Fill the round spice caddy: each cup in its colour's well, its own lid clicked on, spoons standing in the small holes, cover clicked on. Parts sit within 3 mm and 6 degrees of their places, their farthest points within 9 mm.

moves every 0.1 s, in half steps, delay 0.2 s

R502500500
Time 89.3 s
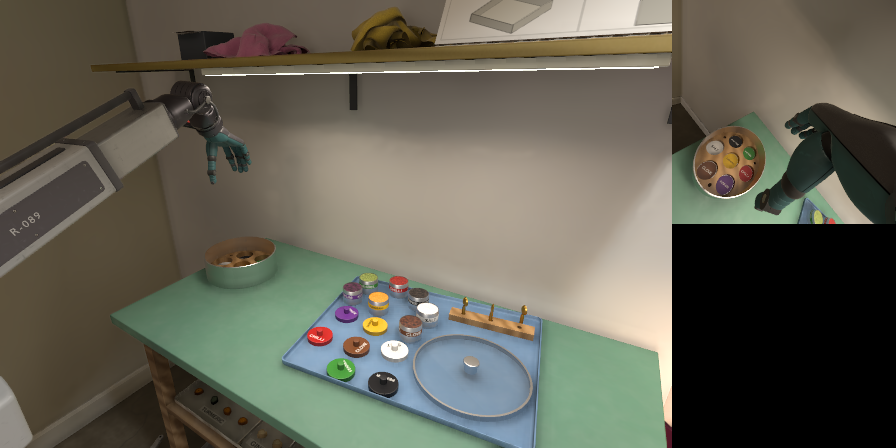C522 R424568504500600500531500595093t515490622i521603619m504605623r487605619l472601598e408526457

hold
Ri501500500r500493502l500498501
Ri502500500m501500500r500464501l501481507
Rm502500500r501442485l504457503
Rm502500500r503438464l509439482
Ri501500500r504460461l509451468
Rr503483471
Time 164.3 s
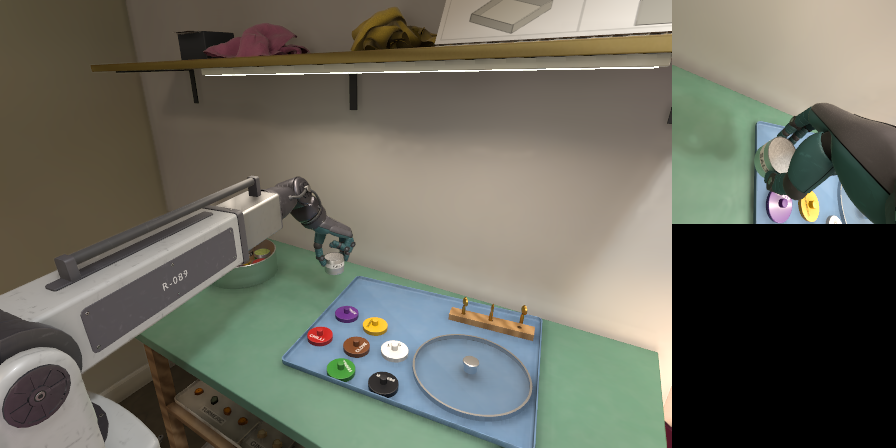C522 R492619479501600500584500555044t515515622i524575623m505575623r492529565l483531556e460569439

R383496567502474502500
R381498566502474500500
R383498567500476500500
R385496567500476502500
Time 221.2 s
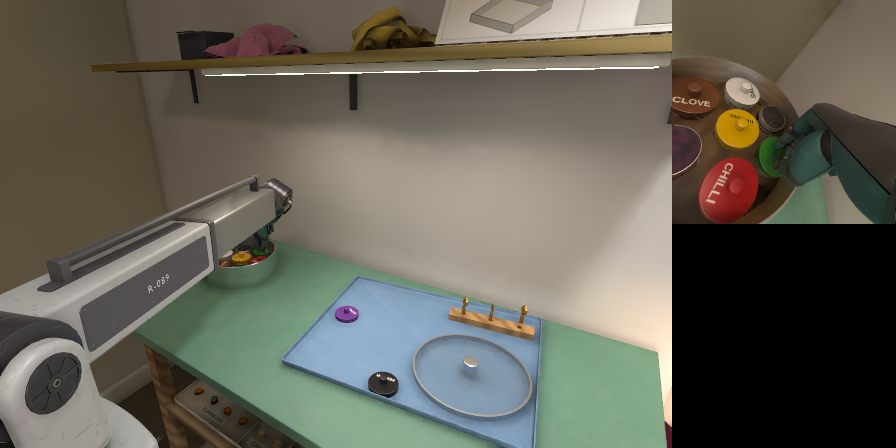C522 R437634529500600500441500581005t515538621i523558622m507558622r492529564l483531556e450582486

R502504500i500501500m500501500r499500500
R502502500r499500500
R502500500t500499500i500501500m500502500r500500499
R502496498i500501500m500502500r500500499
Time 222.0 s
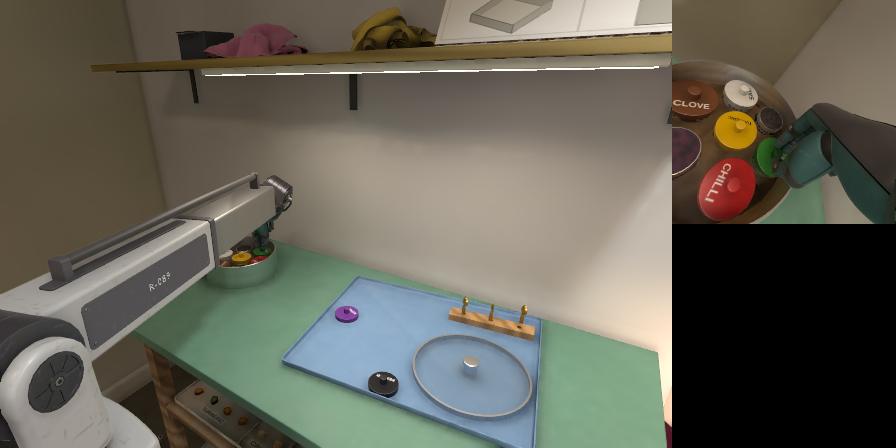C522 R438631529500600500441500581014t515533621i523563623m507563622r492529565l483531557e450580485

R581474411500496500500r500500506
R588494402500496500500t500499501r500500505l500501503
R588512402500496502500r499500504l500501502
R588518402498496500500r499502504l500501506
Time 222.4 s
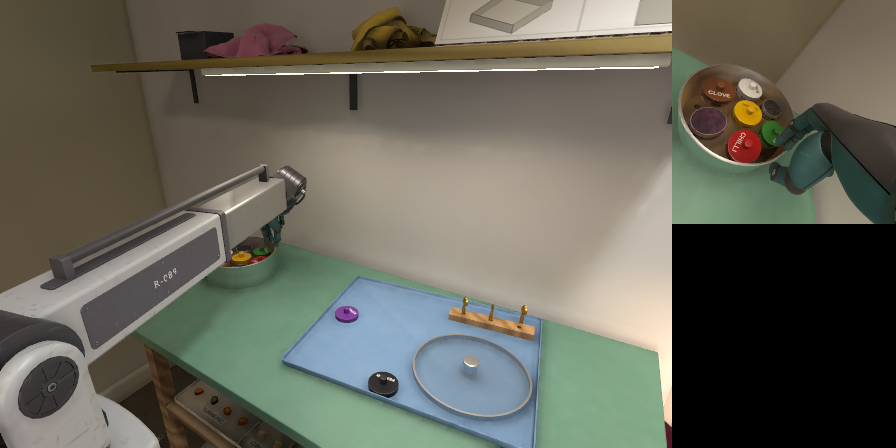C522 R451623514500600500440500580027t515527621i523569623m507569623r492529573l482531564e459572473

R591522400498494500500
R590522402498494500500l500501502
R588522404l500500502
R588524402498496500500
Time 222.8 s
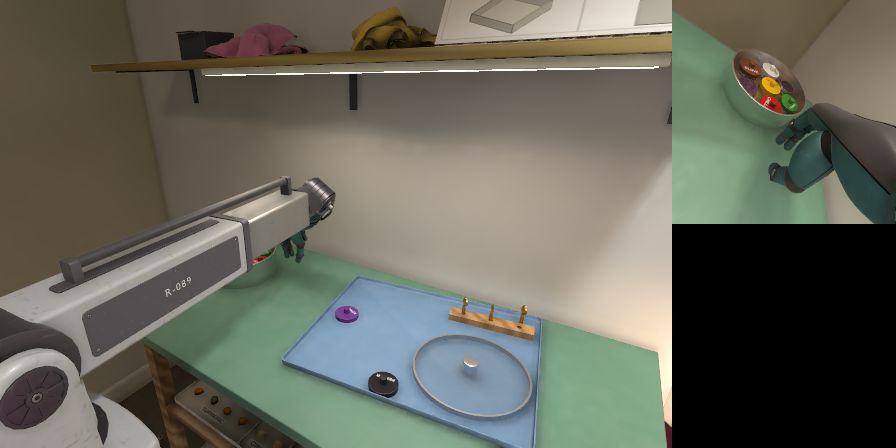C522 R468626494500600501437499578027t515526622i523569623m507569623r491531578l482532569e475575455

R589524400498494500500
R588522404
R585524407498496500500
R580524413498496500500
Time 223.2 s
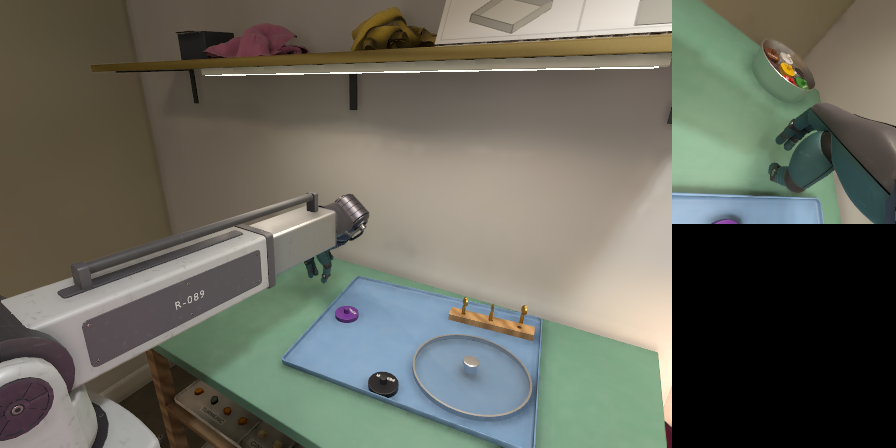C522 R486631473500600501435499576027t515526622i523569623m507569623r491532579l482532570e490579437

R563522432
R543520453
R522514478
hold
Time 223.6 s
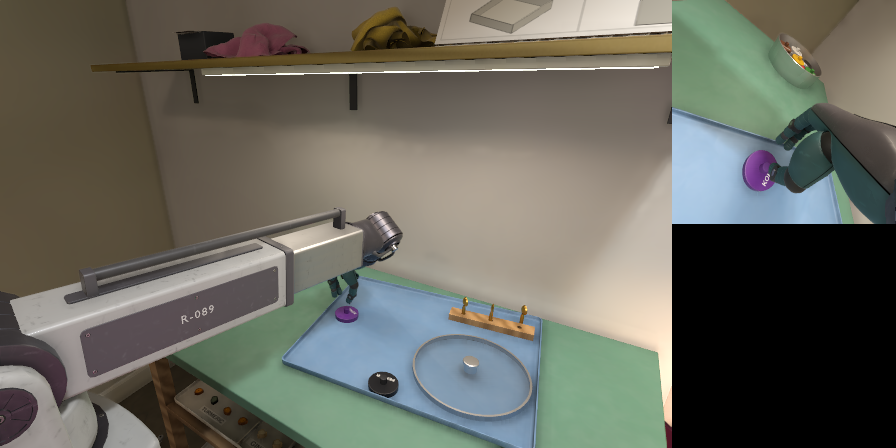C522 R501635457499600501433499575027t515526622i523569623m507569623r491532579l482532570e504582423

hold
hold
hold
hold
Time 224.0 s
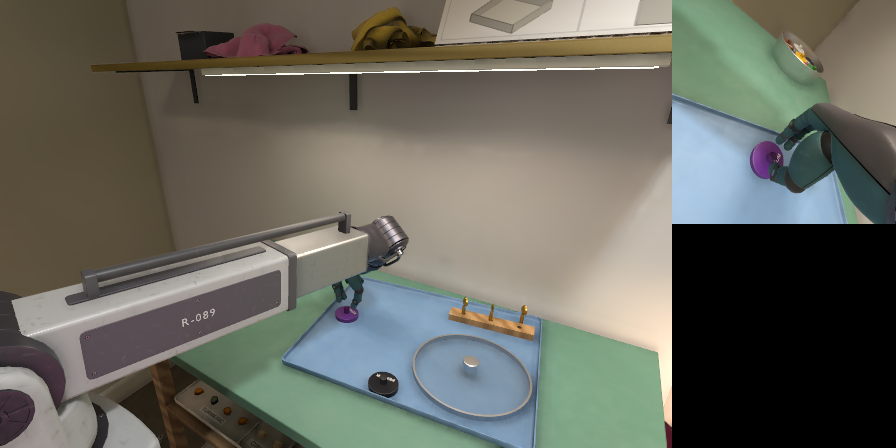C522 R502636455500600500433500574027t515526622i523569623m507569623r491532579l482532570e506584420

R498502502
hold
R500500502
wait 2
R502516502t500503500i500497500m500499501
R502530502t500506500i500493500m500496501
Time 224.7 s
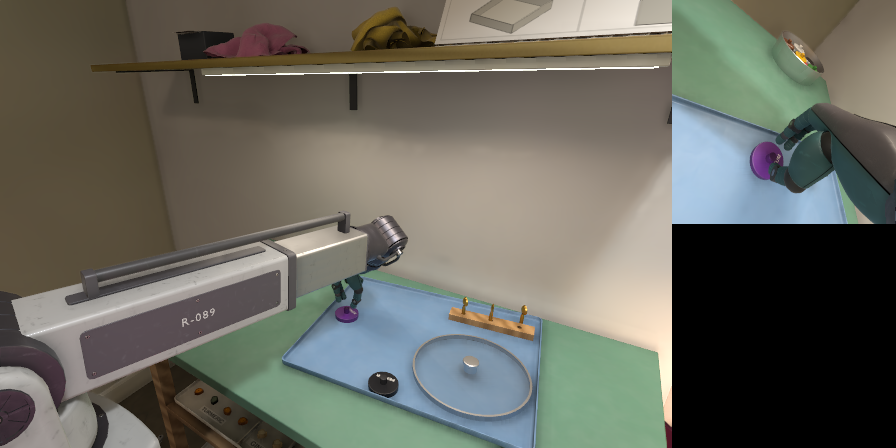C522 R502636455500600500433500575027t515526622i523569623m507569623r491532579l482532570e506584420

R502530502m500495500
R502520502t500505500i500494499m500494500
R502512502t500505500i500495499m500494500
R500506500t500505500m500494500
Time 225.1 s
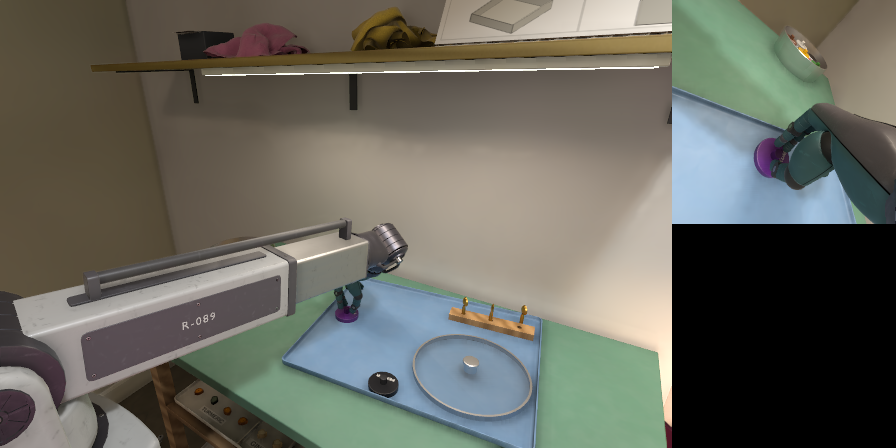C522 R502641455500600500433500575019t515531622i524563623m507565623r491532579l482532570e506587421

Rt500505500m500495500
Rt501502499i500502501m500498499
Rt501507497i499499500m499496498r500499497l501500498
Rt502513494i499496499m499494496r500499496l501499496
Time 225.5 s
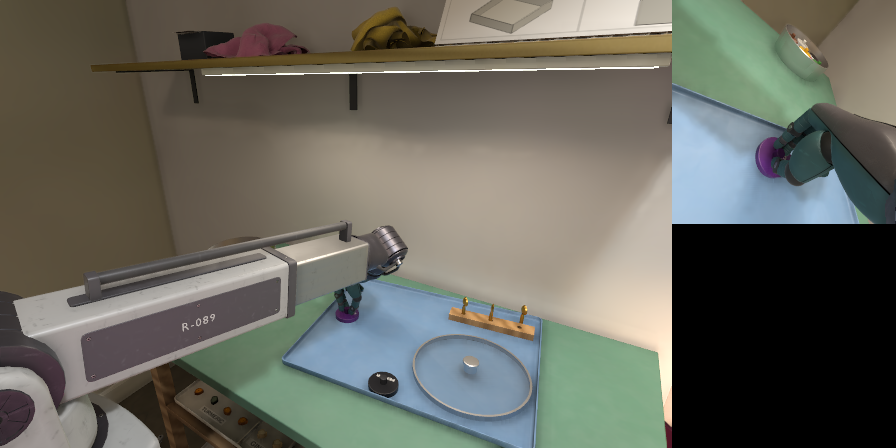C522 R502642455500600500433500575009t515535623i524560622m507559624r491532579l482532570e506588421

Rt501508496i499497499m499495497l502499496
Rt500508497i500495499m500494498r500499496l502499496
R500496502m500495499r500499496l502500496
R499478504r500499496l501499496
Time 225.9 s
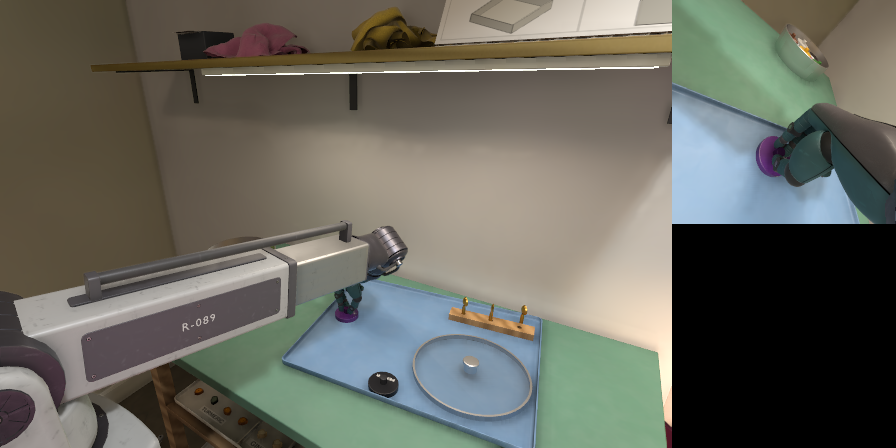C522 R502642455500600500433500575006t516538621i523561622m506557622r491531575l483531566e506589421

R491458506500498500500r500499496l501499496
R459442523500496500500t500509497r500499496l500500497
R425438544500494500500
R400452561500492500500i499497499m500496498r500499496l500500498
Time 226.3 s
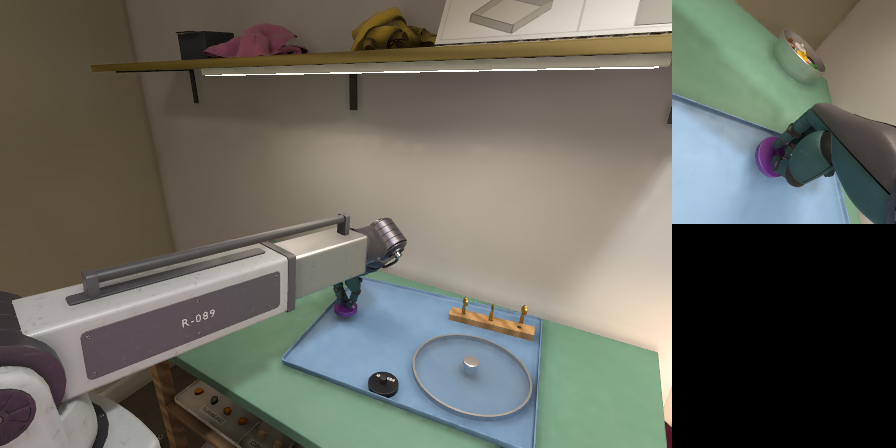C522 R501636456500600500433500574006t515537621i524559622m506557623r491529571l484530561e505585421

R386470571500492500500t500510497i499496499m500495498r500499496l500500498
R377480574500490500500t500512496i499495499r500500496
R375482573500490502500t501513495i499494498m500494497r500500496l500501499
R377482574502490502500
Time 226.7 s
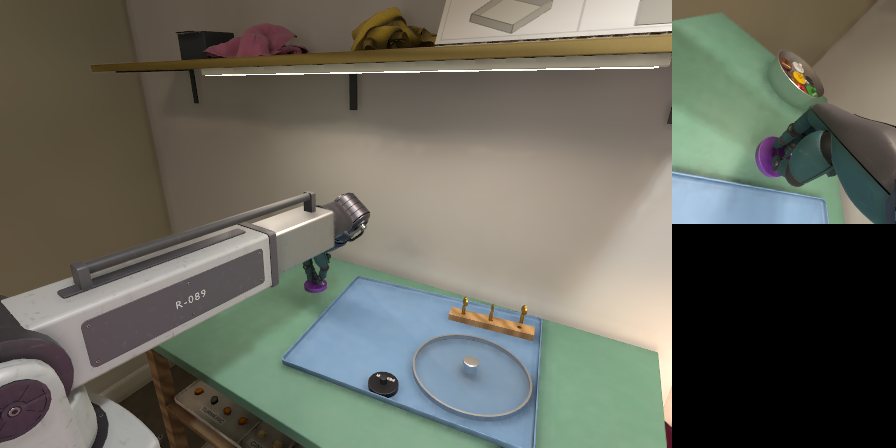C522 R480627469501600500429501570006t515537621i524559622m506557623r492528568l483530558e490576431

R377480576502490502500r500500497
R375480575502490502500r500500497
R377482574502490502500
R378488572502490500500
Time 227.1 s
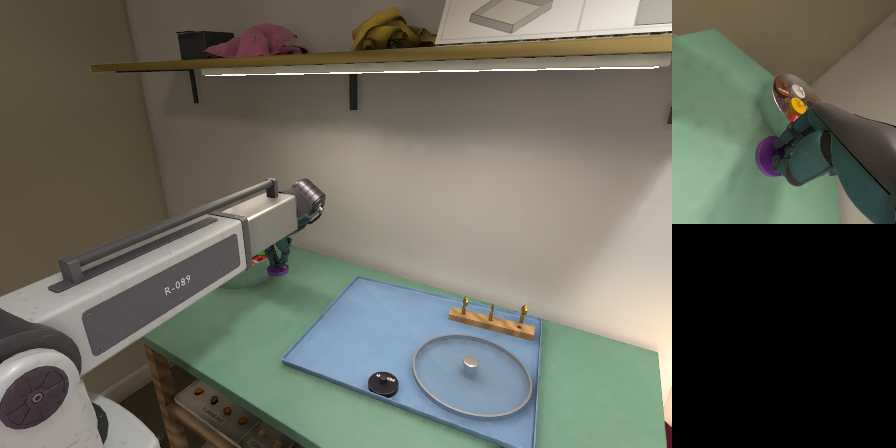C522 R454623484500600499424501565005t515538621i524559622m507557623r492528565l483531556e469573445

R386494569500490500500
R413508554
R445520535502498502500
R475518516
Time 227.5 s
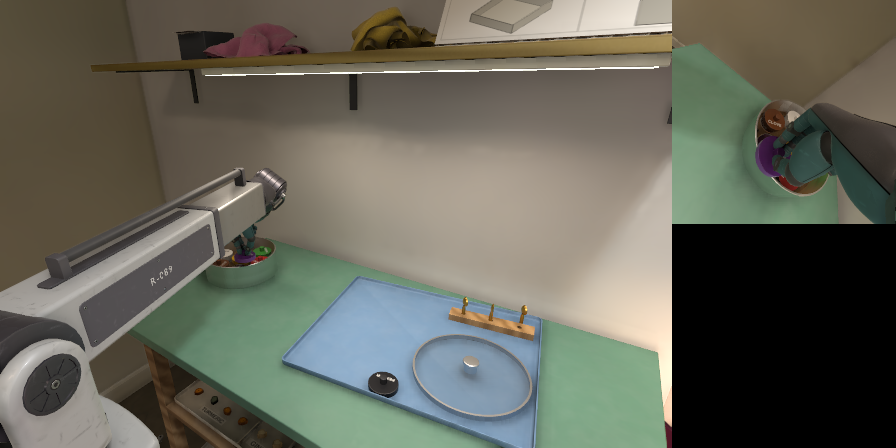C522 R430621498501600499419501559005t515538621i524559622m507557623r492528565l483531556e449570460

Rt500510497i498495499m499495498
Rt500507497i499496499m499496498
hold
hold
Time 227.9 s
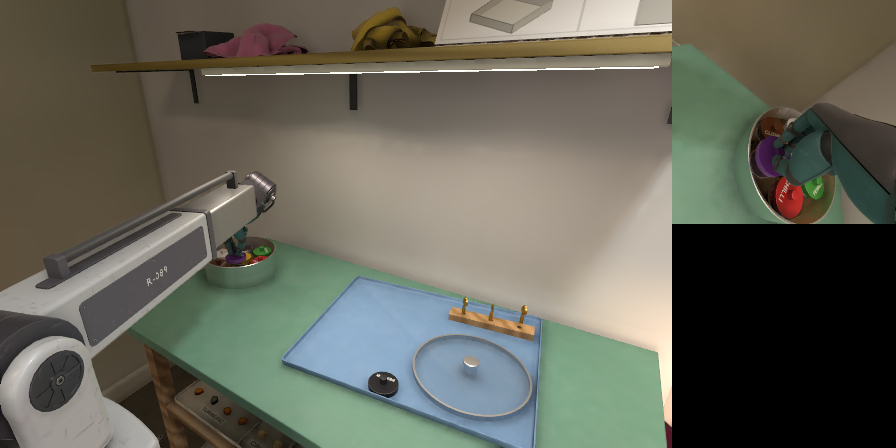C522 R425624501500600500419500559006t515538621i524560622m506557623r492528565l483531556e443573464

hold
hold
R504498501
hold
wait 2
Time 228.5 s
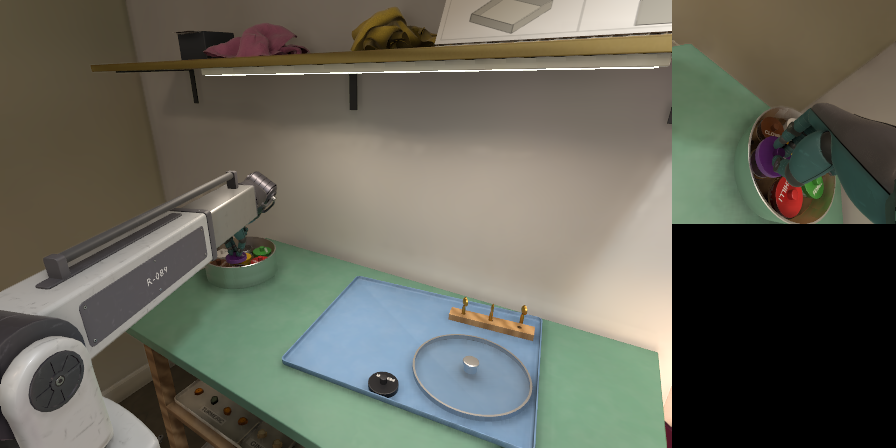C522 R425624501500600500419500559006t515537621i524559622m506557622r492528565l483531556e443573464

R502522500
R502542502
R504542503
R502530500
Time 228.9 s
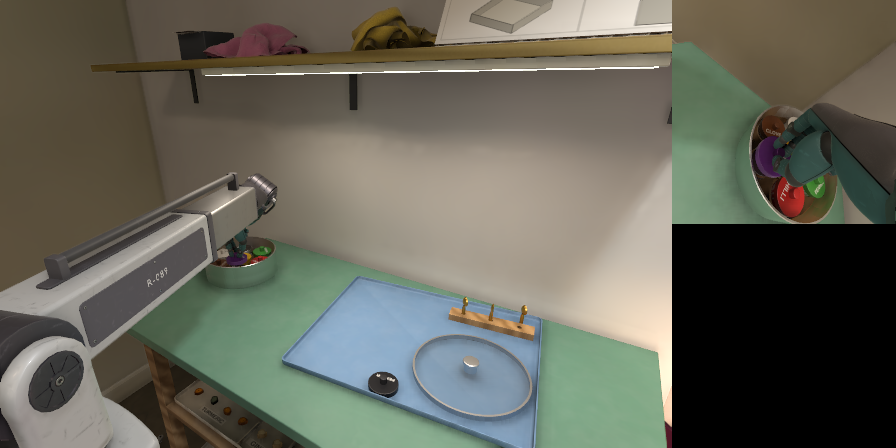C522 R425626502500600500419500559006t515537621i524559622m506557622r492528565l483531556e443574464

R502522500
R500520500
R502518500
R502516500
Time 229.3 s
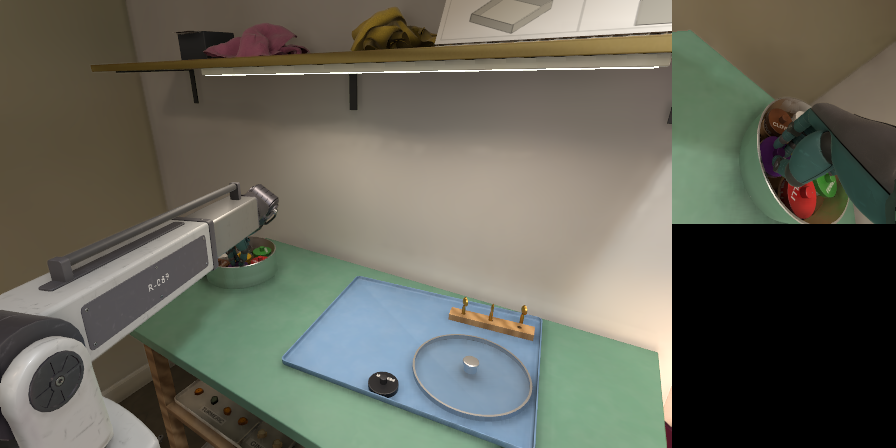C522 R425633502500600500419500559006t515537621i524559622m506557622r492528565l483531556e444580465

R502520500t500509498i498494499
R502526500t500510497i498493498m500495498
Rt502513496i499494499m500493498
hold
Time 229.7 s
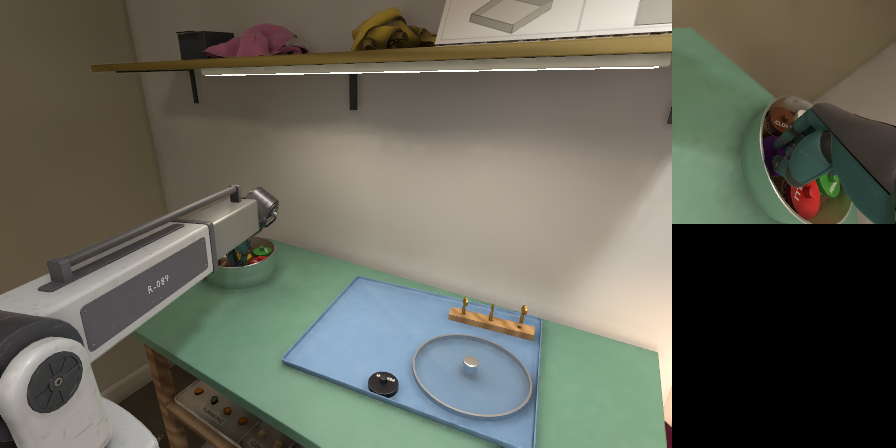C522 R425634501500600501419500559006t515538621i524560622m506557622r492528565l483531556e444582465

hold
Rt502513495
Rt501510497i499496499m500495498
R502516500t500503499i500499500m500498499r500500499l500500501
R502510500t500499500i500501500m500501500r500500499l499500500
R502506500r499500500l501500500
R502502500t500499500i500501500m500502500r499500500l501500500
